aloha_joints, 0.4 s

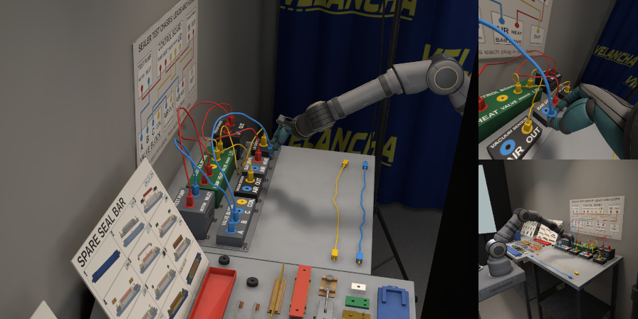R joints 2 40 10 81 -69 46 137, 662 -49 143, 51 4 -86, 21 -98 8, 3, tips 13 29 105, 14 50 105, 6 38 53. Torso joints 575. Base. Camera 453 1684 969, 15 -88 -44, -98 -19 3
[0.032, 0.692, 0.176, 1.414, -1.208, 0.811, 2.385, 0.03, 0.013, 0.029, 0.105, 0.014, 0.050, 0.105, 0.006, 0.038, 0.053, 0.575, 0.000, 0.000, 0.000]

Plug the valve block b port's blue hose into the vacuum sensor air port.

[-0.152, 0.993, 0.127, 1.016, -1.194, 1.040, 2.689, 0.00, 0.016, 0.052, 0.095, 0.017, 0.028, 0.095, 0.006, 0.037, 0.054, 0.575, 0.000, 0.000, 0.000]
